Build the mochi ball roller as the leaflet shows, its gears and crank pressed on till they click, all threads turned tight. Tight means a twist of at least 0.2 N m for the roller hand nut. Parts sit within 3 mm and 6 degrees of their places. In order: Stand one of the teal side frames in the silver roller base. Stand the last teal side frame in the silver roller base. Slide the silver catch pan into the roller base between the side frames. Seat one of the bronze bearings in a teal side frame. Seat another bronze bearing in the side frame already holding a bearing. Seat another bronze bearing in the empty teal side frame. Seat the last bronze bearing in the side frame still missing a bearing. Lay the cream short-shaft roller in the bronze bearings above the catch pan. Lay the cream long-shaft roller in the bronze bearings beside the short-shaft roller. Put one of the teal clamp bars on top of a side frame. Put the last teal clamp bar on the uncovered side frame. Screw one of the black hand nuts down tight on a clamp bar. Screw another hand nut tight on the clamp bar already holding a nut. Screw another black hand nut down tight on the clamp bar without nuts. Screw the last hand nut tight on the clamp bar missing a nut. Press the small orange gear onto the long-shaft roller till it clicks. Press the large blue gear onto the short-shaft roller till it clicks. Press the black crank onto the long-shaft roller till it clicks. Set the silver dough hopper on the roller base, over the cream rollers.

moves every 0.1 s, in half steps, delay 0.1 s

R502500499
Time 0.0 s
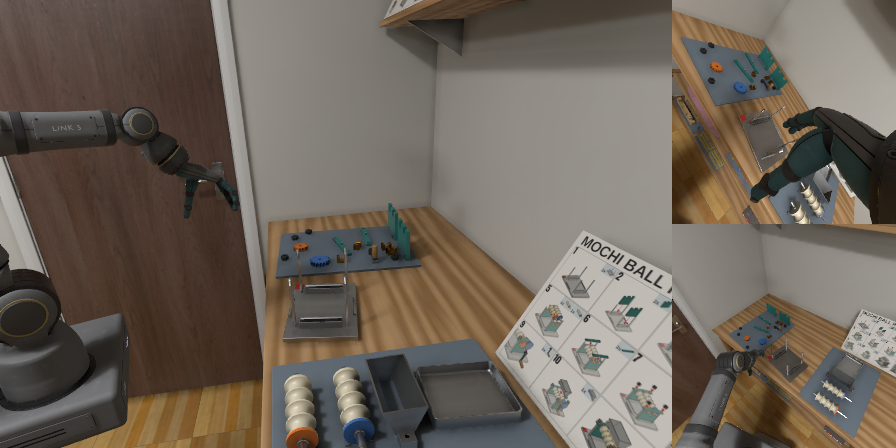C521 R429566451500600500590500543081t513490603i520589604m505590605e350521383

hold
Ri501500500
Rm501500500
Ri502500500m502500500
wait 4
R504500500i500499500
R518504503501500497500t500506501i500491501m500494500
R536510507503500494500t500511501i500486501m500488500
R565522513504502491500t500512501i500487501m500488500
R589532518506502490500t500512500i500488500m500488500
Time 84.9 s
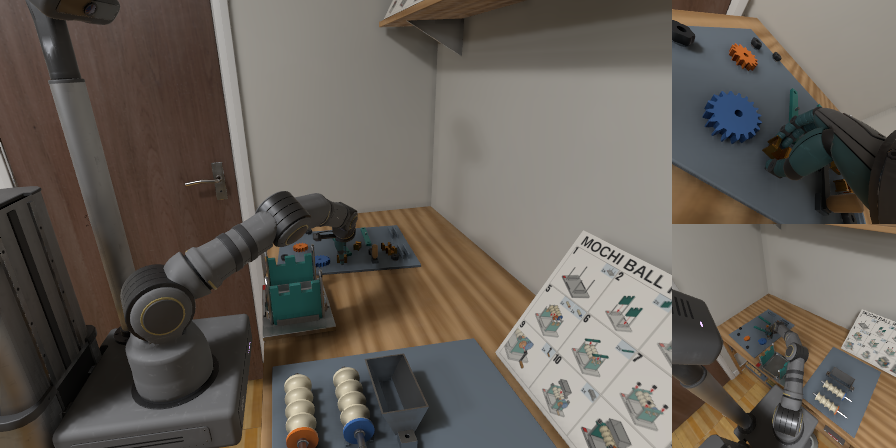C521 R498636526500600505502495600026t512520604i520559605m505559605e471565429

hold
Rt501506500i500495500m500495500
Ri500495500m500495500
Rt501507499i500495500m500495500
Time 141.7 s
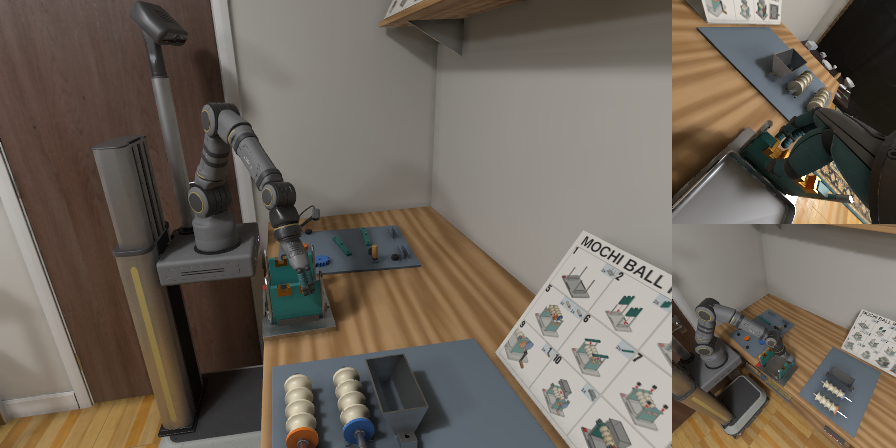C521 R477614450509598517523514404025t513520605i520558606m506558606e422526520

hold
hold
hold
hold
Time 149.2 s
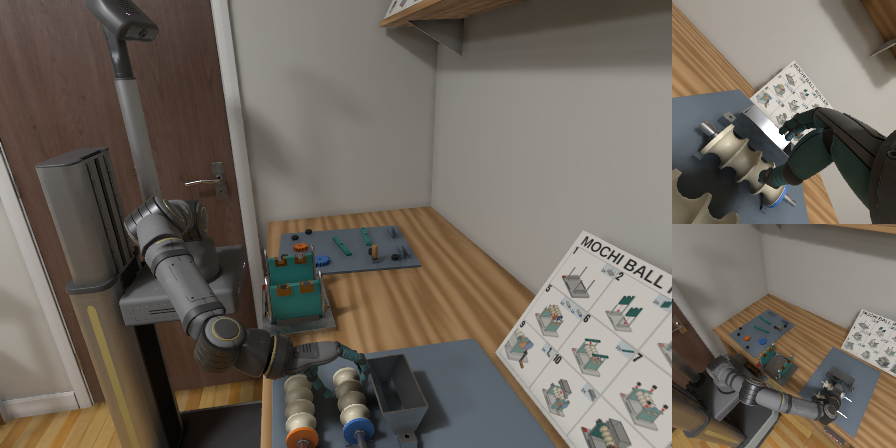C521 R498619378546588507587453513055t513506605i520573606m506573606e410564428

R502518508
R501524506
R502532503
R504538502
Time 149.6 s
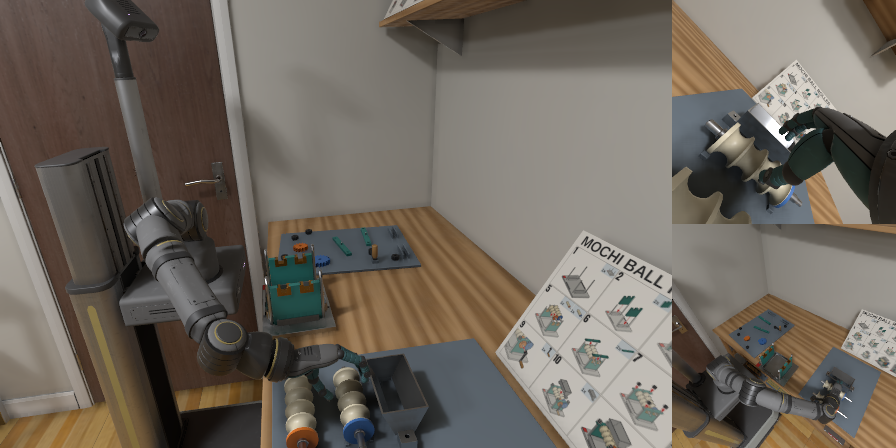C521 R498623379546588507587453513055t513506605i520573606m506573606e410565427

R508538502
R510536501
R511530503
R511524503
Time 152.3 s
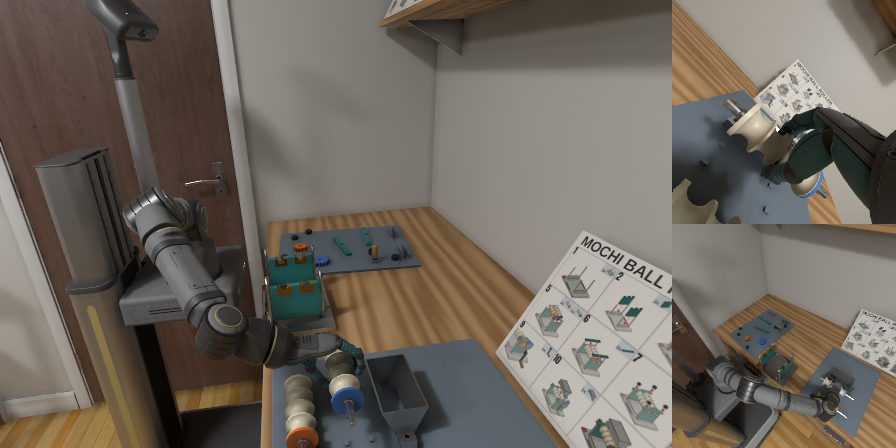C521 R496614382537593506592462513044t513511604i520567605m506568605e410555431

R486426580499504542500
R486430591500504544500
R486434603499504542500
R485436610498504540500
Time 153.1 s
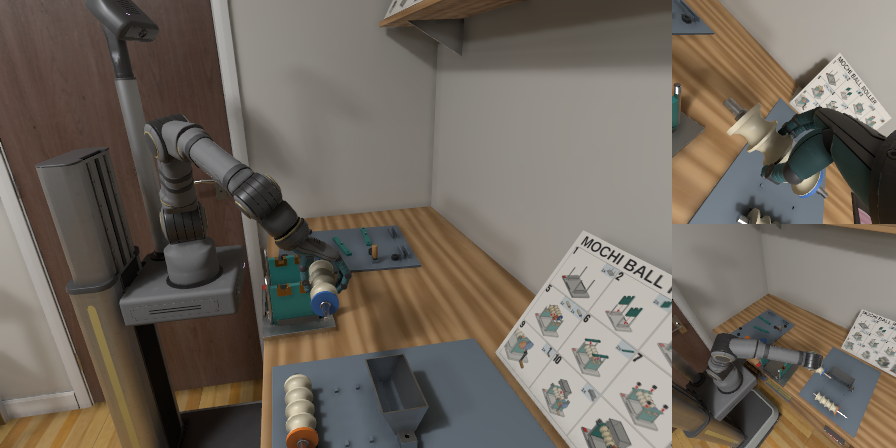C521 R488592419491600503599509508044t513511604i520568605m506568605e411526464

R471464634493496520500
R470474635493494516500
R469488634493492511500
R465504631493490508500
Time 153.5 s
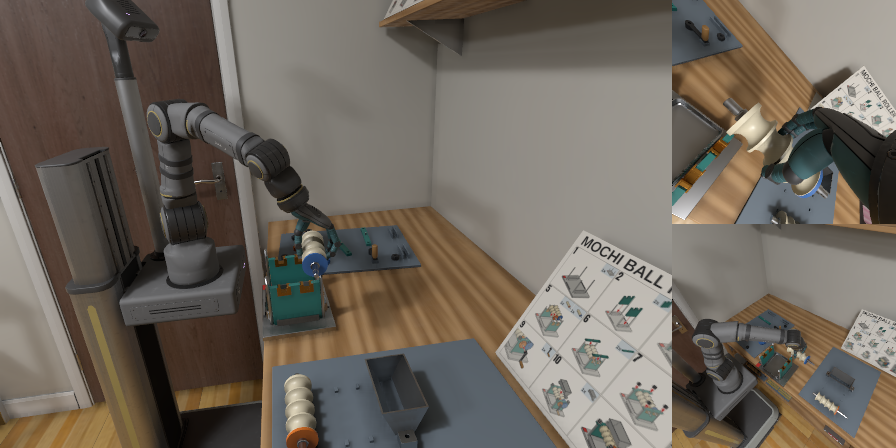C521 R483587443481598498598519510044t513511604i520568605m506568605e404520483

R463530623492490507500
R461552613494490506500
R467576586494492506500
R475590561497494506500
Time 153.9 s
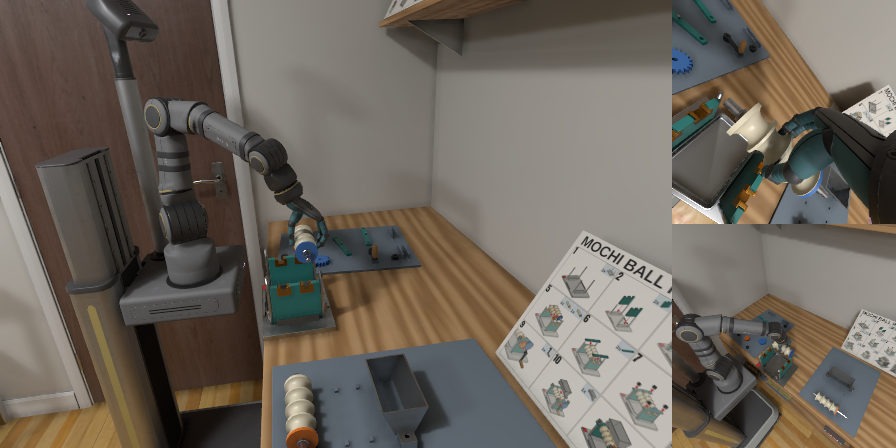C521 R476595463478597492596523515044t513511604i520568605m506568605e397520497

R485582534
R493560516
R499532505
hold
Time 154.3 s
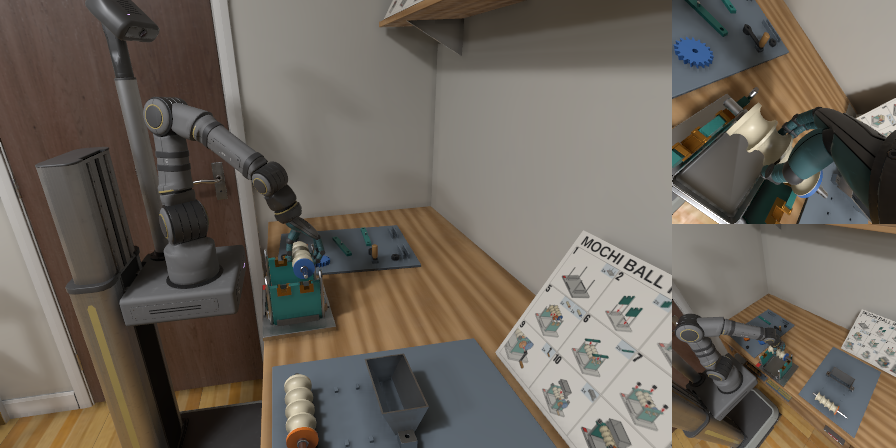C521 R474608468475597491595526516044t513511604i520568605m506568605e398520495

hold
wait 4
R502496496
hold
hold
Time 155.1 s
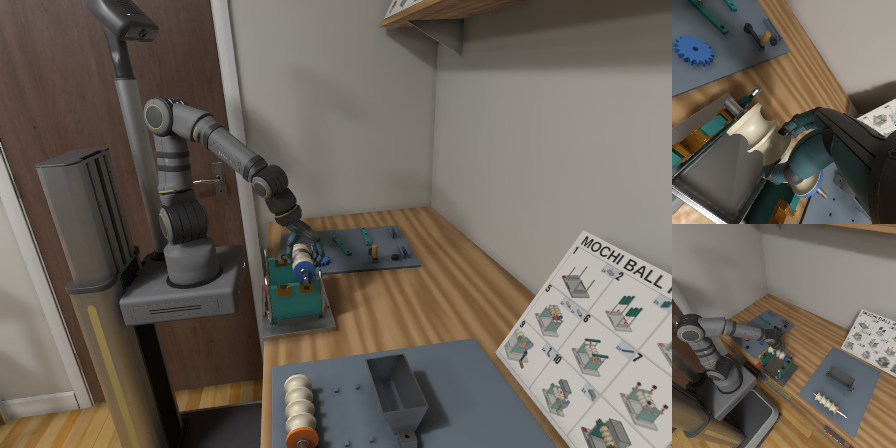C521 R474608468476597491595526516044t513511604i520568605m506568605e398520495

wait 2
R500502500
R502506499
R502510499
R504512500
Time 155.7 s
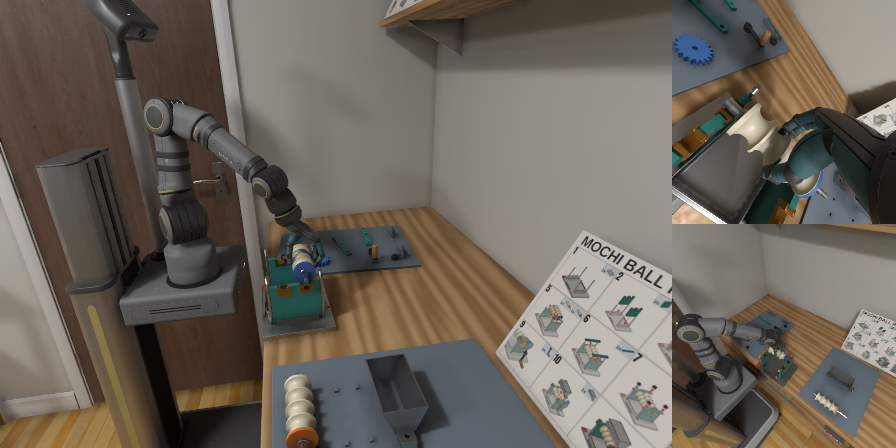C521 R474609468476597491595525516044t513511604i520568605m506568605e399520494

R503512501
R502510499
R501508502
R499504503
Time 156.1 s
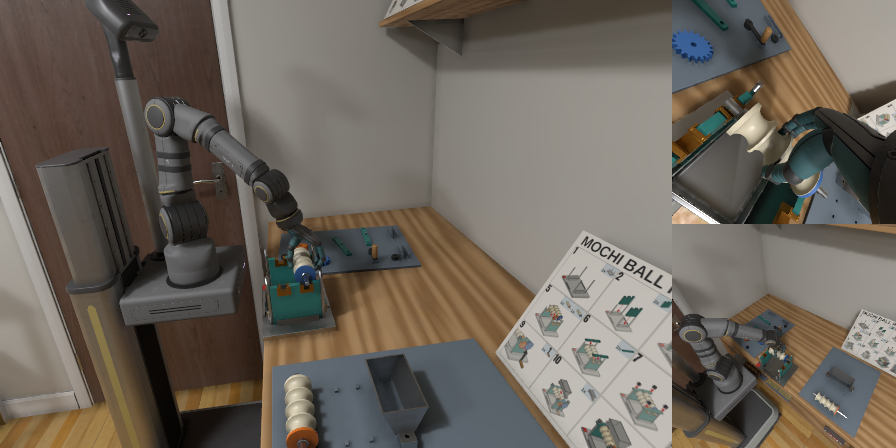C521 R474611468476597491595526516044t513511604i520568605m506568605e400520493

R500504504503500501500
R501506502507500500500
R502510499508500502500
R502510496
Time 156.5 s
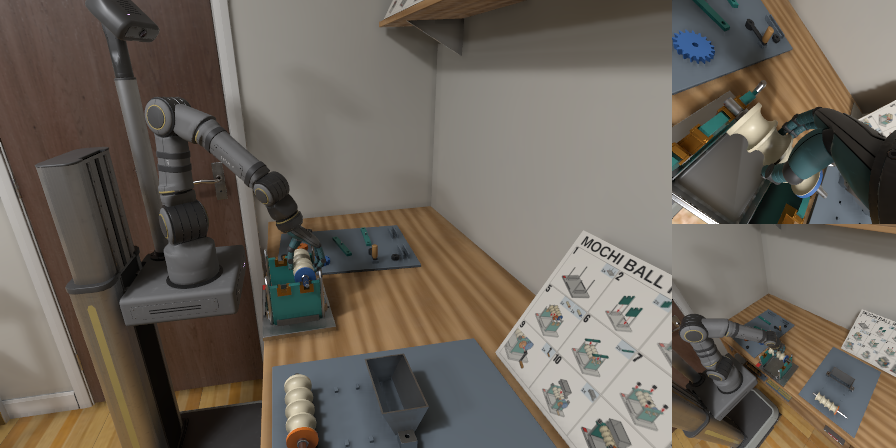C521 R474612468475597493595525517044t513511604i520568605m506568605e401520491

R502510496503500501500
R501508497
hold
hold
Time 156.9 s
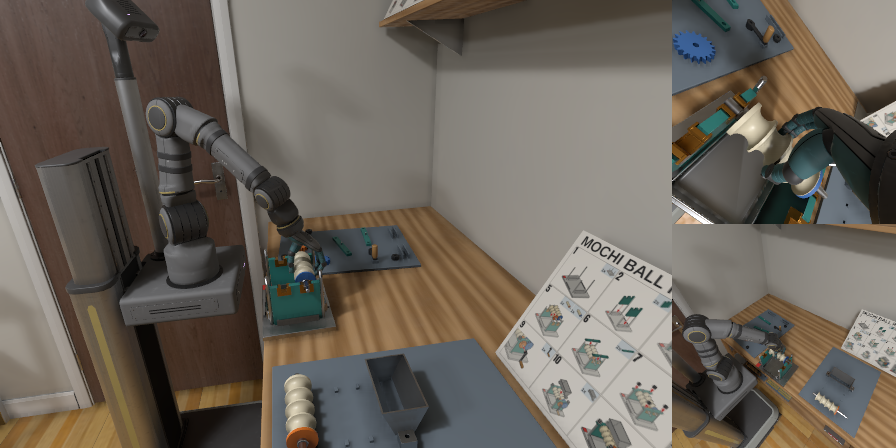C521 R474615468475597495595526517044t513511604i520568605m506568605e402520490

hold
hold
R500500500
hold
R501502502
hold
hold
hold
R502498499
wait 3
R502500499t501517497i499492499m499491498
Rt500503500i500499500m500498500
Rt500499500i500501500m500501500
Rt500499500i500502500m500502500
R500500500t500499500i500502500m500502500
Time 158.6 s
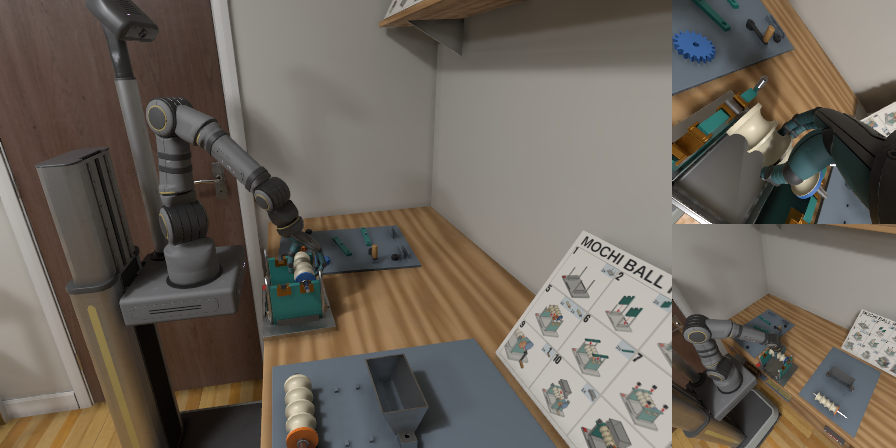C521 R474615468475597495595526517048t513509604i520569605m506569605e402520490

Rt500499500i500502500m500502500
Rt500499500
Ri500501500
Rt500499500i500499500m500499500
Rt500501500
Rt500501500
hold
R502494499t500496500i500504500m500504500
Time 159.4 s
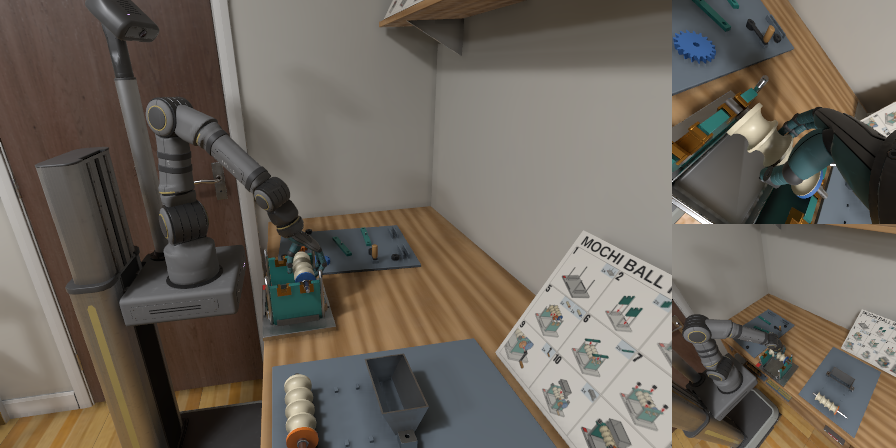C521 R474615468475597495595526517049t513508604i520570605m506570605e402520490

R507478500
R511460498
R514446492502500499500
R516436475
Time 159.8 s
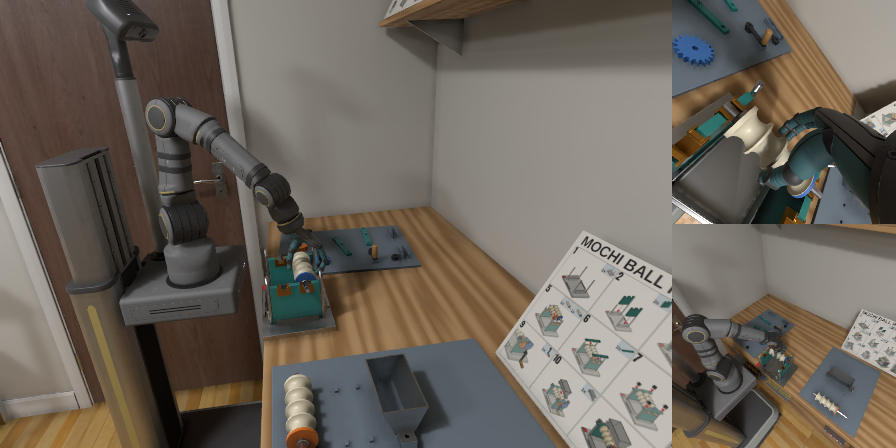C521 R475610468475597495595525517057t513505605i520574605m506574605e400520492

R515424443504502495500
R515424410506502494500
R514436384506502494500
R513456370506502494500
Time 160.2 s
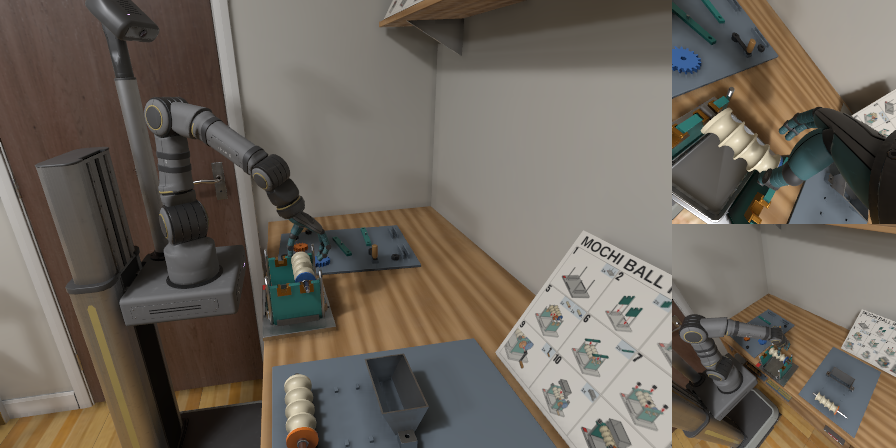C521 R478597457478597498596522517057t513504604i520574605m506574605e402520488

R508478362506502494500
R505498361505500493500
R502518360505500493500
R502530363502502492500
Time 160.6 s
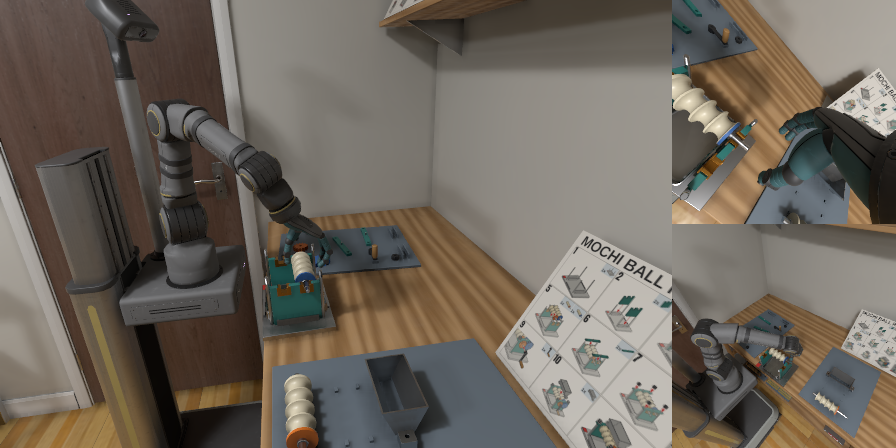C521 R479593432482598502597518518057t513504604i520574605m506574605e409522473

R502542367501502490500e527540403
R501550373498502489500e521546405
R500556375498502489500
R500560380496502489500
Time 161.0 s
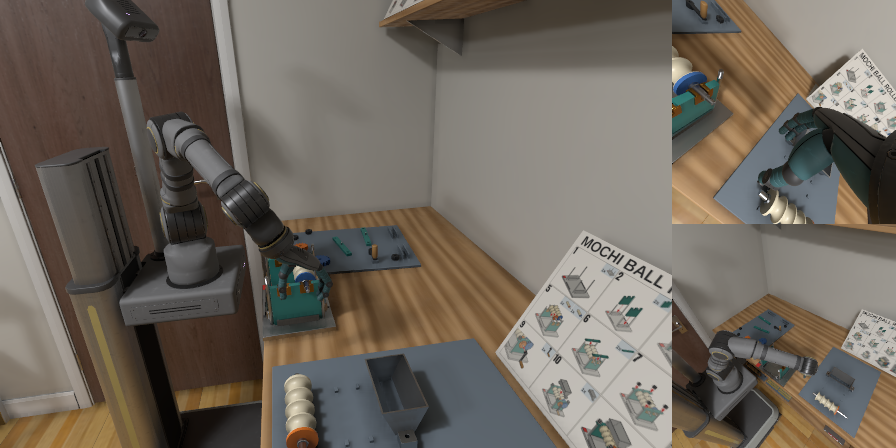C521 R479601408487599504598512517057t513504604i520574605m506574605e413531455

R500566384496502489500
R500568392495502487500
R499568399495502487500
R502560416496502489500
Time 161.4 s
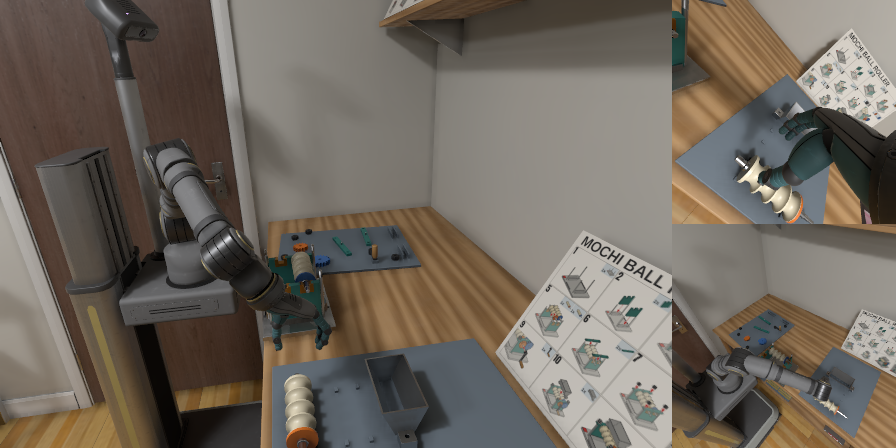C521 R478613387494600502599505516057t513504604i520574605m506574605e416544441

R502548439497502490500
R503534461
hold
R503506494
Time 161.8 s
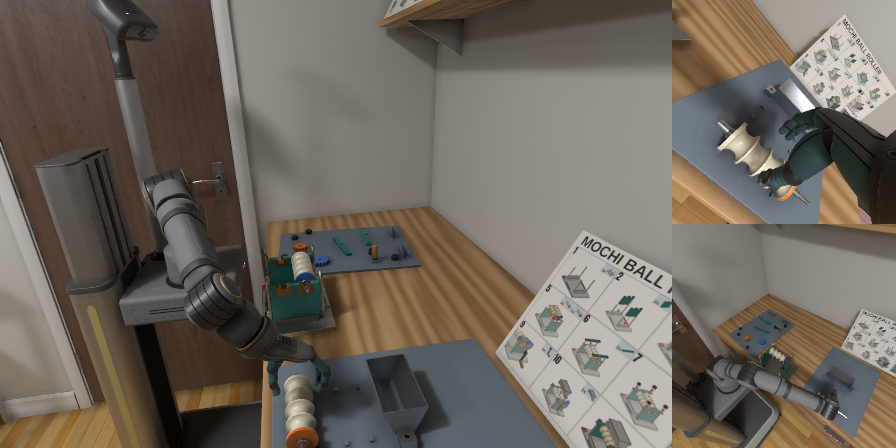C521 R478621376499600501599501515057t513504604i520574605m506574605e417553434

hold
R501500502499500498500
hold
hold
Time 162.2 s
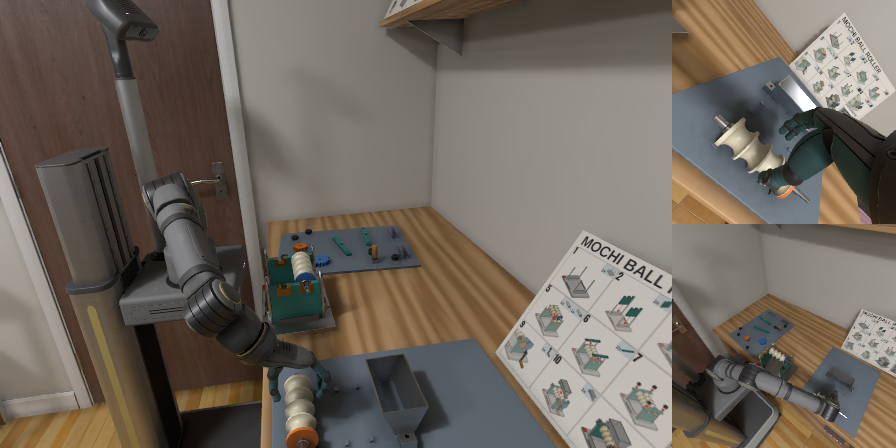C521 R479622376500600500599500515057t513504604i520574605m506574605e416553434

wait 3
R501498502
hold
hold
R503498501
hold
hold
R501514502
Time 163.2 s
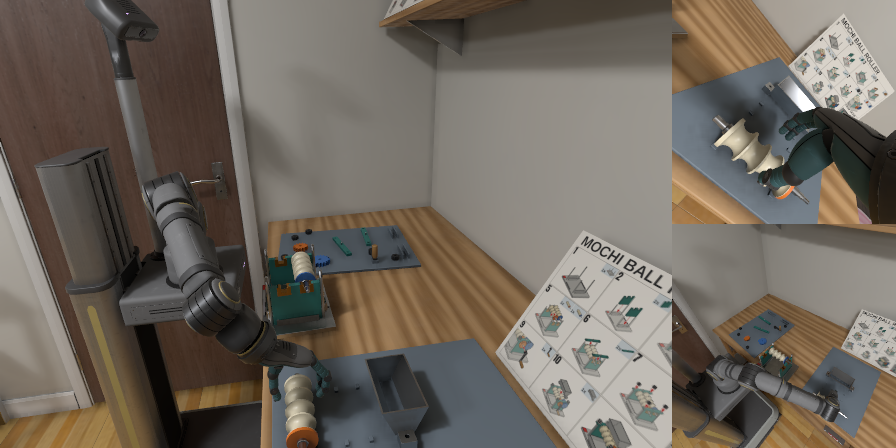C521 R479621376500600500599500515057t513504604i520574605m506574605e417553434

R501528502
R501538502
R501540502
R500538500
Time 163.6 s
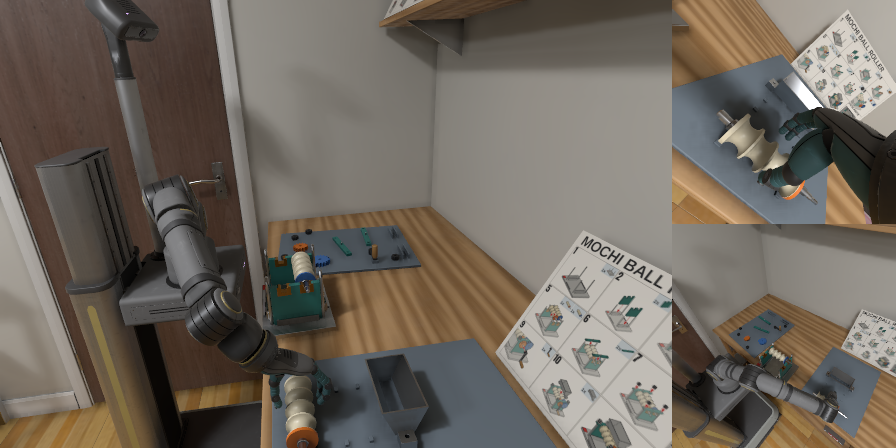C521 R479627376500600500599500515057t513504604i520574605m506574605e417555433

R500532500
R500524500
R501516502
hold
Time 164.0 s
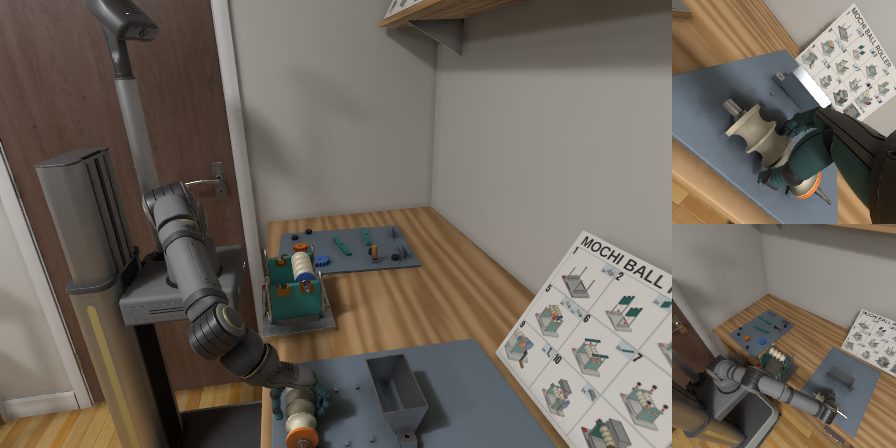C521 R479633376500600500599500515057t513504604i520574605m506574605e417557432

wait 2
Rt500503500i500497500m500497500
Rt500505500i500495500m500495500
R500498500t500505500i500495500
Rt500505500i500495500m500495500
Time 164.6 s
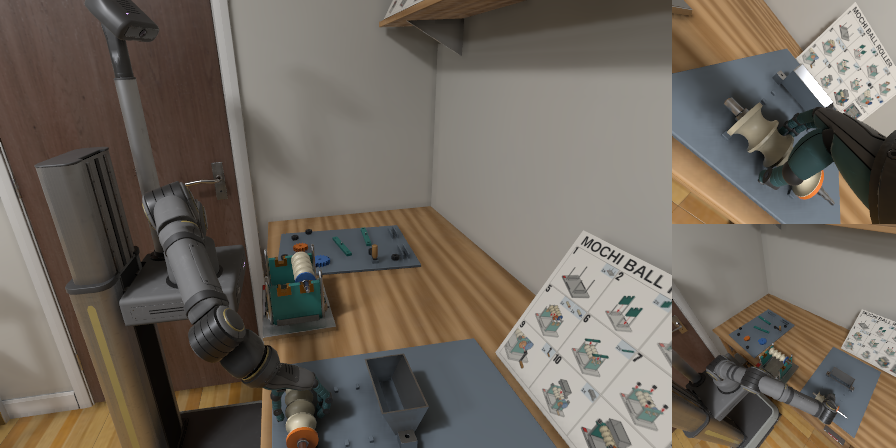C521 R479633376500600500599500515051t513507605i520570605m506571605e417558432

Rt500505500i500495500m500495500
Rt499500500i500499500m499500500
Rt500510499i499496499m499496499
Rt501521497i499491499m499491498
Rt502528494i499486498m500487497
hold
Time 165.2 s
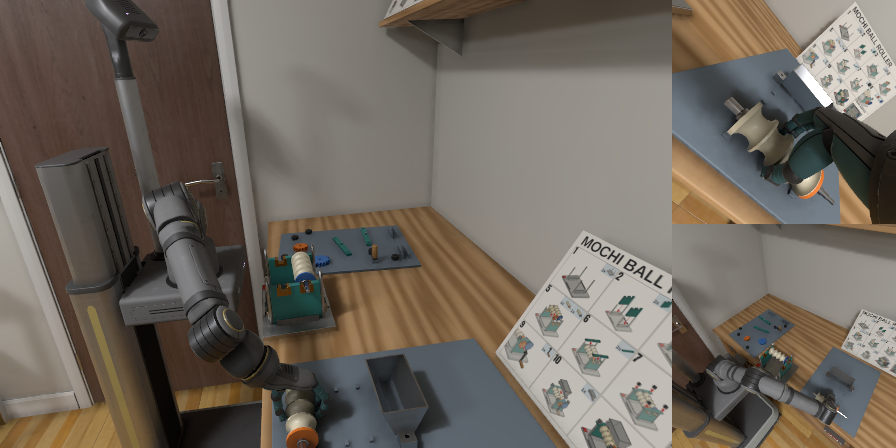C521 R478633376500600500599500515043t513512604i521567605m506567605e417558432

Rt502528493i499484497m500485496
hold
hold
R501496502
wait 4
R501496502
hold
hold
R499478503
R498458508
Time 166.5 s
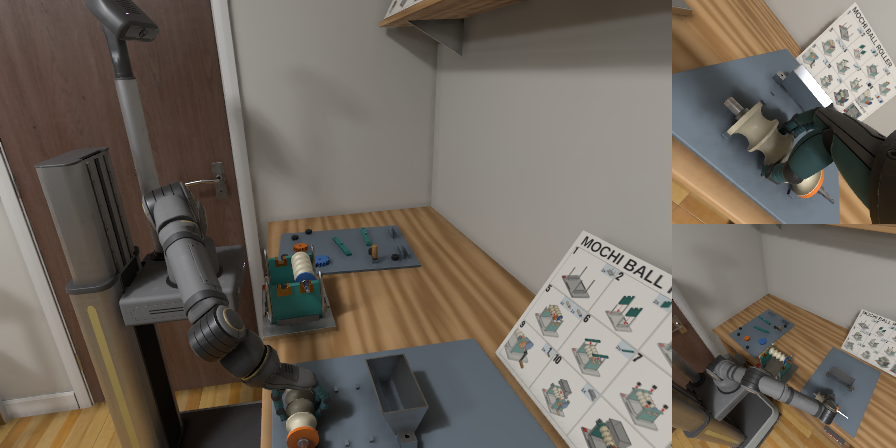C521 R479632376500600500599500515043t513512604i521567605m506567605e417557432

R493434525501500497500
R488420544
R487412561501500495500
R488412571503500494500
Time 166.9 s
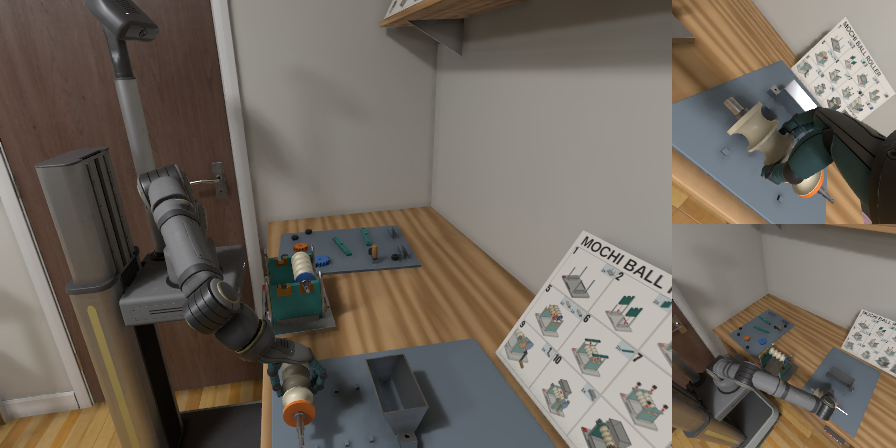C521 R477619382502600500599498515043t513512604i521567605m506567605e413545438

R493412580504498491500
R501414585505498488500
R509420587505498481500
R512428585503498473500
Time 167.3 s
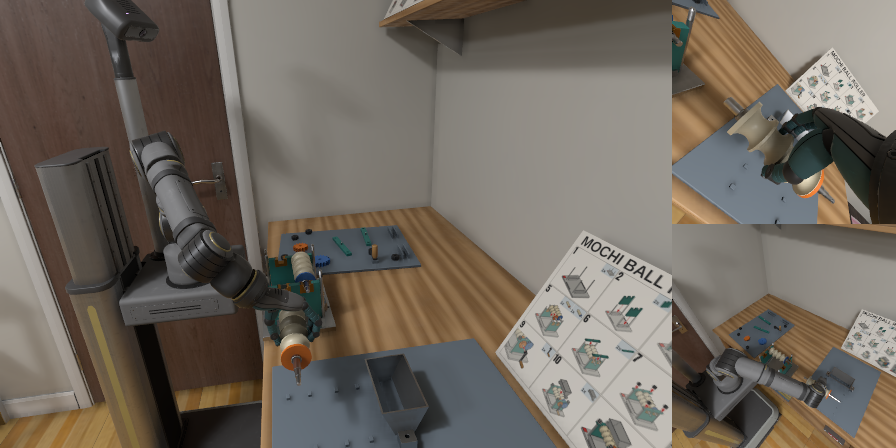C521 R477604397510599502598490515043t513512604i521567605m506567605e407532451

R514436580502498467500
R513444571502498467500
R509454552503498473500
R505464536503498485500
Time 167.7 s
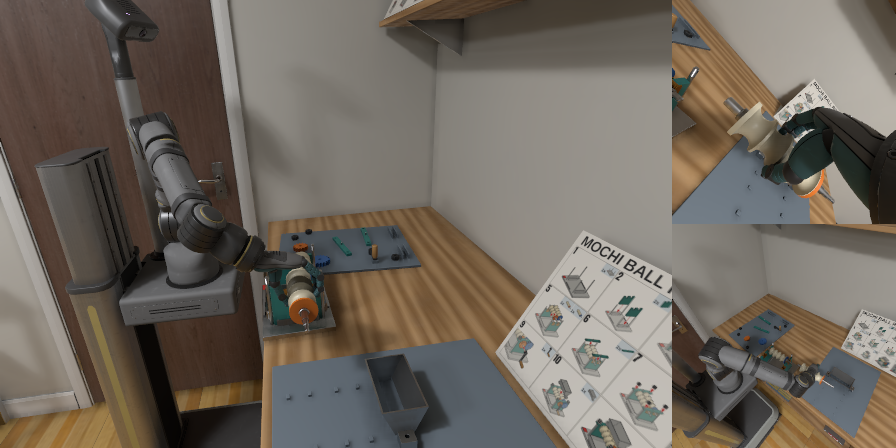C521 R480593410529596503594470516043t513511604i521567605m506567605e403525462

R502478520
hold
hold
hold
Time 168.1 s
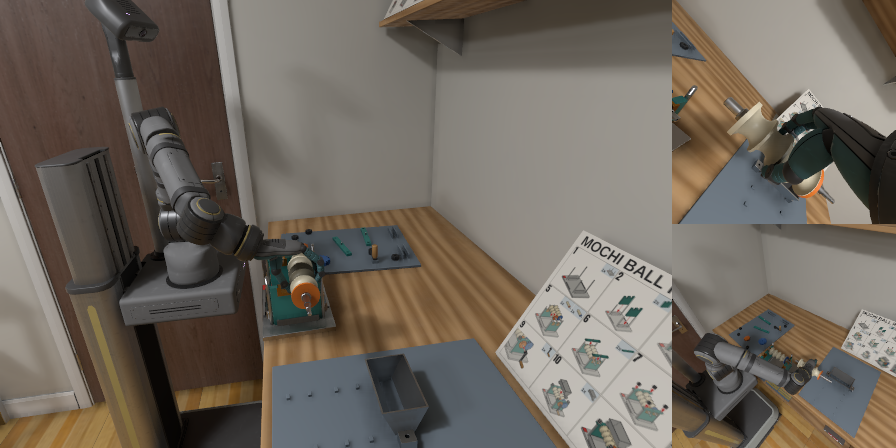C521 R480591413532595504593468516043t513511604i521567605m506567605e402524464

hold
hold
hold
R502500499
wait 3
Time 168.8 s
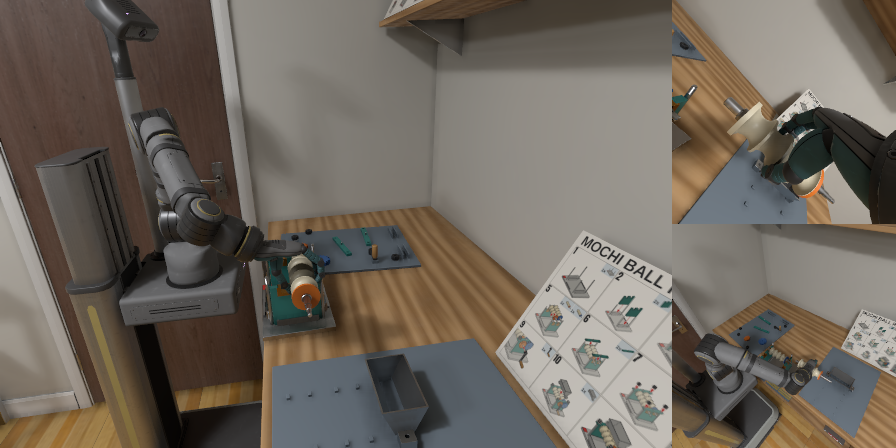C521 R480591413532595504593468516043t513511604i521567605m506567605e402524464

B500501500
B496508500
B489521500
R496494505499500498500t503528493i498485498 B482534501
B477544501
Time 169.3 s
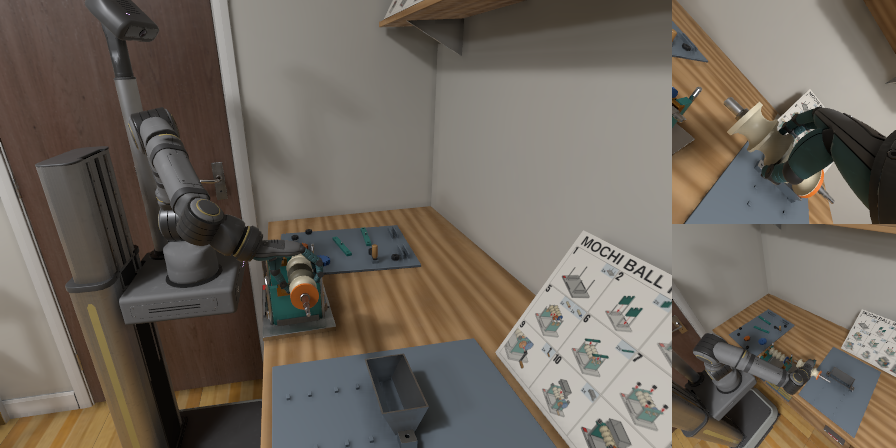C521 R477592417532595504593468516043t513511604i521567605m506567605e397524471

R498496504 B475548501
B475546501
B479539501
B485529500
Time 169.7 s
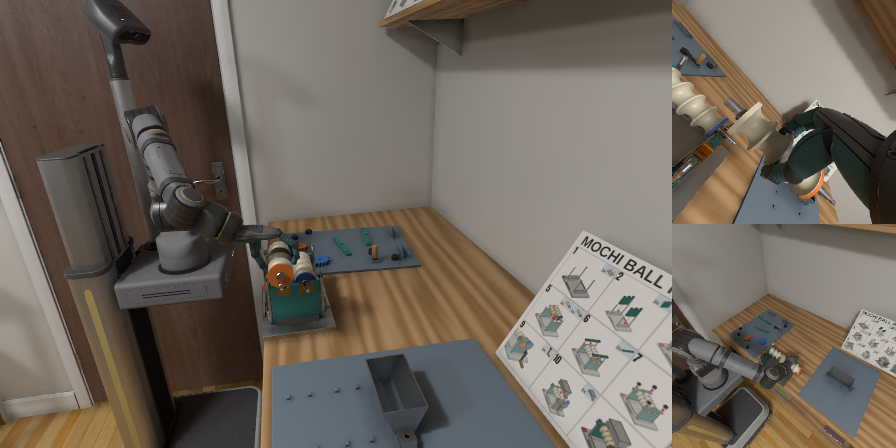C521 R464591437533594504593467517043t513511605i520567605m506567605e385524489

B493515500
hold
hold
hold
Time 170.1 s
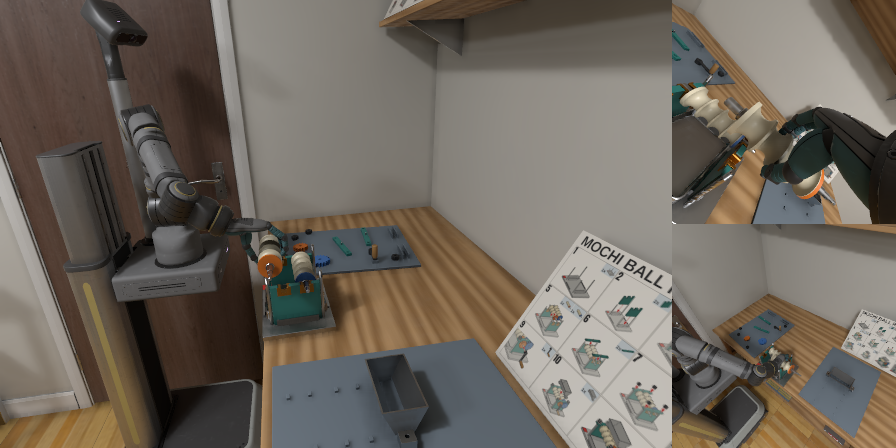C521 R461591441532594504593467517043t513511605i520567605m506567605e382524492

hold
hold
hold
R496486514501500497500
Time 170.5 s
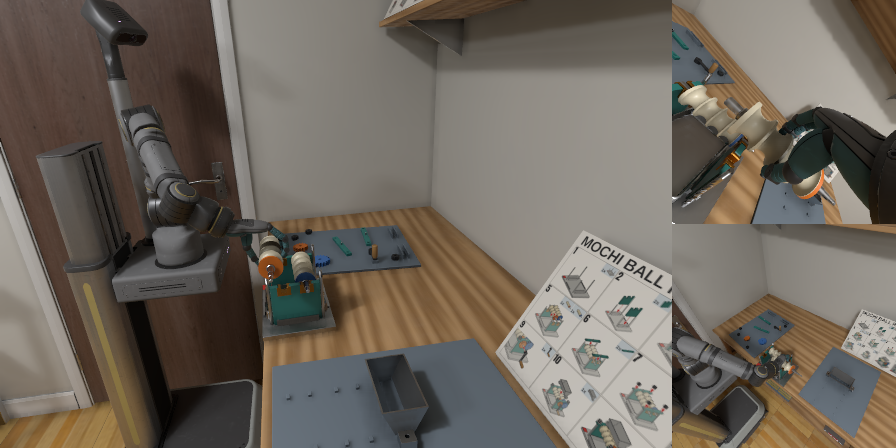C521 R461591441533594504593467517043t513511605i520567605m506567605e382524492

R495478531500498493500
R509490555502496483500
R526514573502494476500
R530542580504496470500
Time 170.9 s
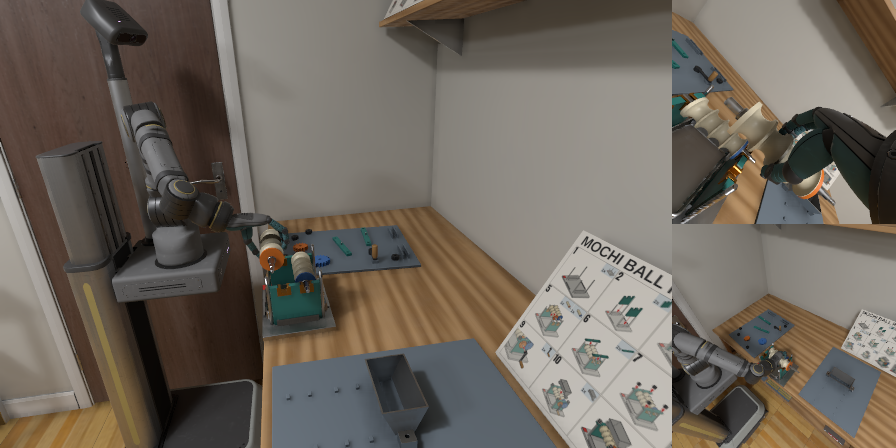C521 R462590450541591505589459518043t513511605i520567605m506567605e382523498

R519560577505496469500
R495570567505498469500
R476572558506500474500
R474564538503500482500
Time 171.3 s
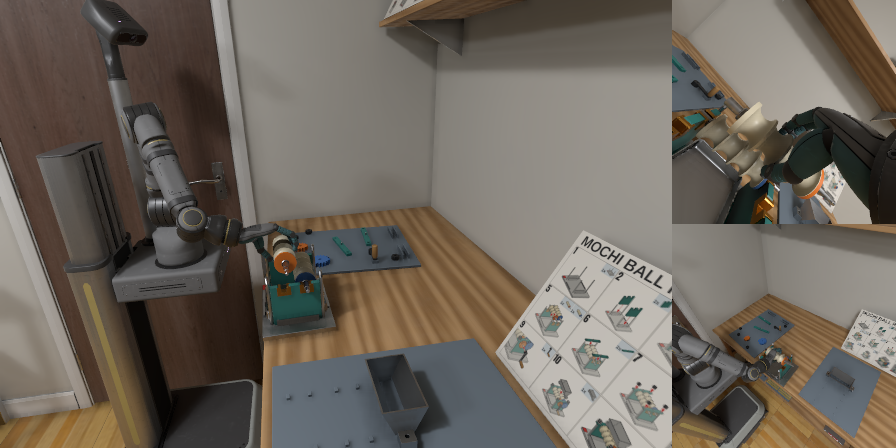C521 R463602463557582508580442518043t514511605i520567605m506567605e382523495

R482550522503500489500
R493528508
hold
hold
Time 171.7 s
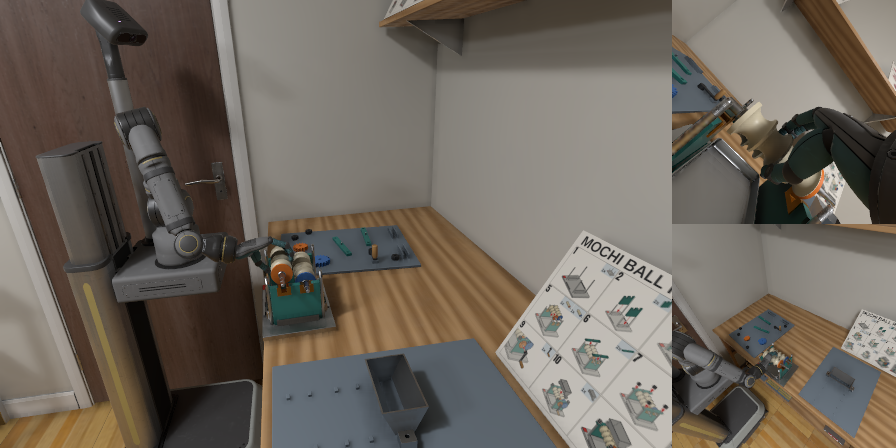C521 R461608465561578509577438517043t514511605i520567605m506567605e381526489

R500500500
Rt501528493m500487497
hold
R502502499
R502508499
R502512499500498500500
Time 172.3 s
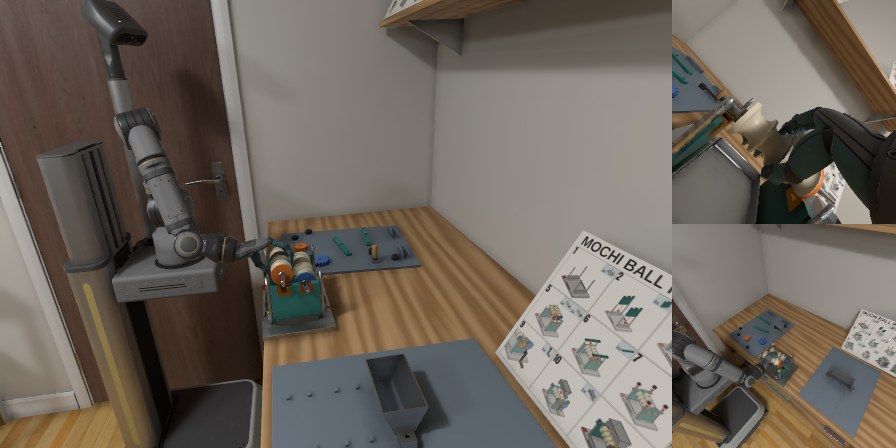C521 R461609465561579509577438517043t513511604i520567605m506567605e381526488

R500512500
R500510500
R500510500
R499506503
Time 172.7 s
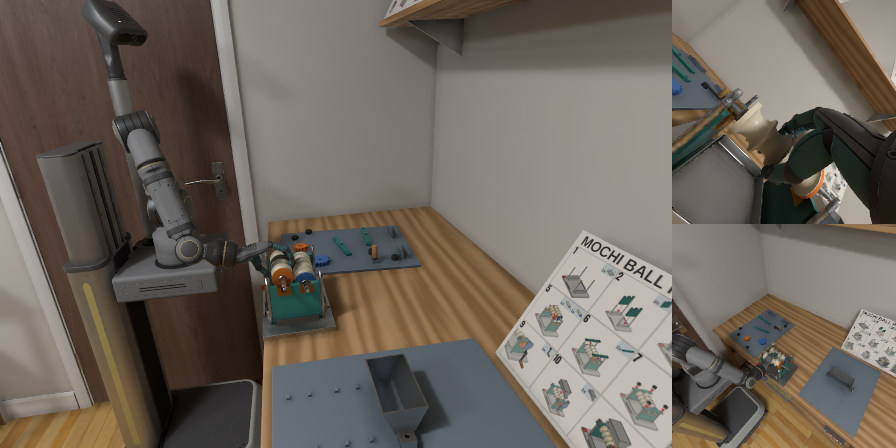C521 R461611465561579510577438518043t513511604i520567605m506567605e381527486

R500504504501500502500
R499506503504500502500
R501508502505500501500
R501510497505500501500
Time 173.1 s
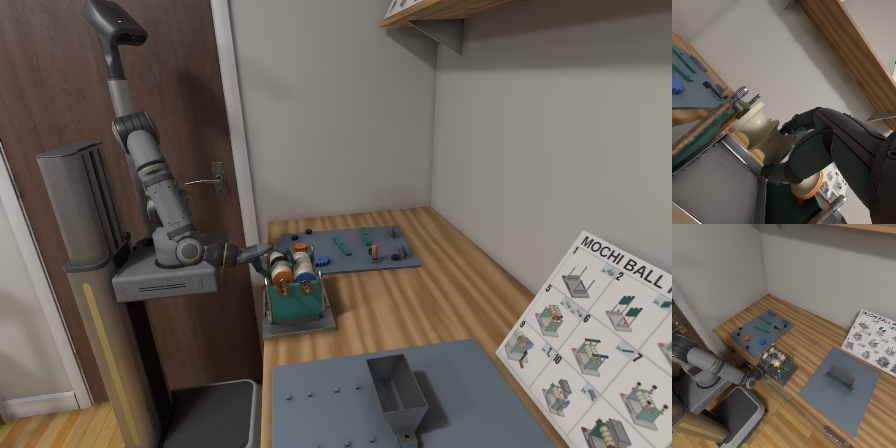C521 R461613466561579511577439517043t514511604i520567605m506567605e381528485

R501510497
R502510499503500501500
R500508500
hold
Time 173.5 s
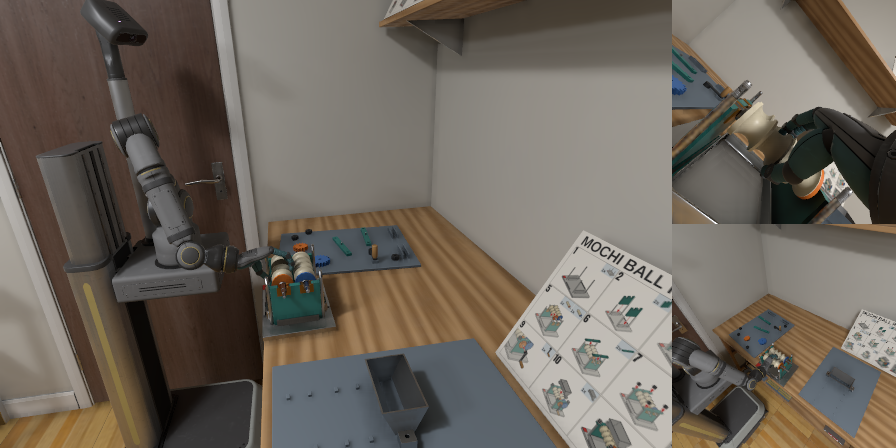C521 R461615466560579513577438515043t513511604i520567605m506567605e382529483

hold
hold
R500498500
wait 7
R500500500t500523495i499488498m499489497
Rt500509499i500495500m500496499
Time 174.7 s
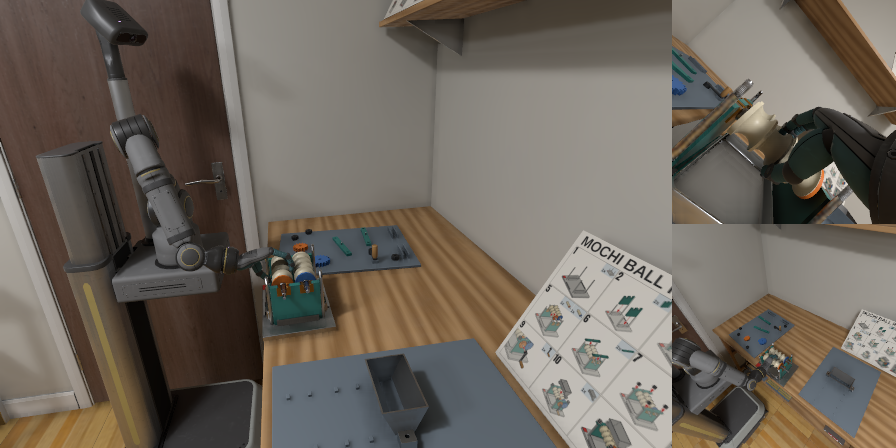C521 R461615466560579513577438515043t513511604i520567605m506567605e381529483

Rt500499500i500501500m500501500
Rt500499500i500501500
Rt500498500i500502500m500501500
Rt500498500i500502500m500502500
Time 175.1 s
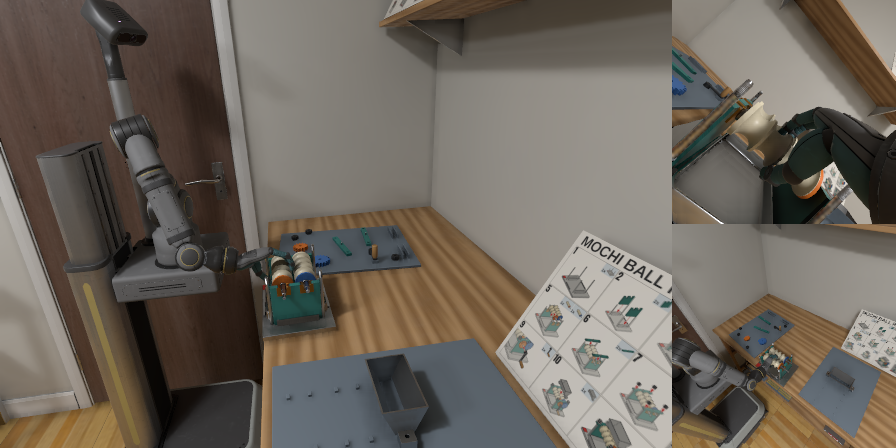C521 R461615465560579513577438515048t513509604i520569605m506569605e381529483

R503500501i500502500
Ri500502500
hold
Ri500502500
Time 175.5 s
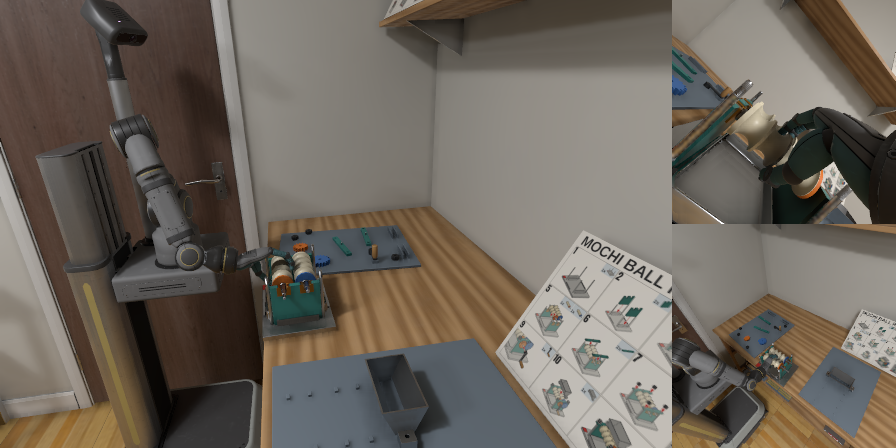C521 R461615465560579513577438515050t513507605i520570605m506570605e381529483

hold
hold
R492488498m501501500
R482474497i500503500
R472456495499498503500i500501500m500499500
